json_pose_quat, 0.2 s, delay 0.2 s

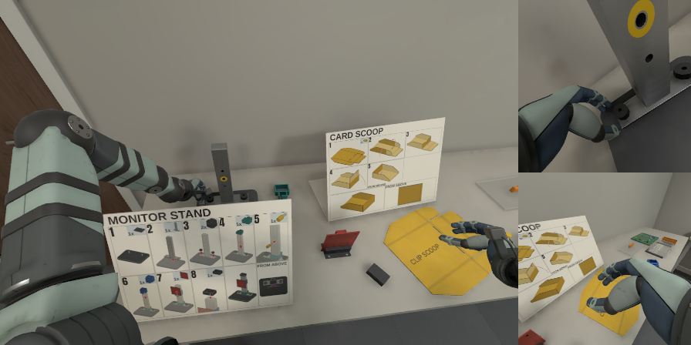R 536 -253 230, 41 58 -71, 80 -60 -2, 34, tips 13 16 105, 20 62 105, 5 62 105, -8 34 55. L 515 412 46, 14 -22 -96, -83 -56 1, 32, tips 12 -17 104, 20 -62 105, 6 -62 105, -8 -34 55. Base. Head 23 46. Camera 129 32 692, 64 28 -72, 40 -92 0
{"right": {"position": [0.536, -0.253, 0.230], "rotation": [0.181, -0.827, -0.411, -0.337], "gripper": 0.034, "thumb": [0.013, 0.016, 0.105], "index": [0.020, 0.062, 0.105], "middle": [0.005, 0.062, 0.105], "ring": [-0.008, 0.034, 0.055]}, "left": {"position": [0.515, 0.412, 0.046], "rotation": [0.066, 0.875, -0.466, 0.115], "gripper": 0.032, "thumb": [0.012, -0.017, 0.104], "index": [0.020, -0.062, 0.105], "middle": [0.006, -0.062, 0.105], "ring": [-0.008, -0.034, 0.055]}, "base": [0.000, 0.000, 0.000], "head": [0.408, 0.798]}

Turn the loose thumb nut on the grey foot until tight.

{"right": {"position": [0.536, -0.252, 0.231], "rotation": [0.180, -0.827, -0.412, -0.337], "thumb": [0.013, 0.015, 0.105], "middle": [0.005, 0.063, 0.105]}, "left": {"position": [0.518, 0.380, 0.043], "gripper": 0.033, "ring": [-0.008, -0.034, 0.054]}, "base": [0.000, 0.000, 0.001]}
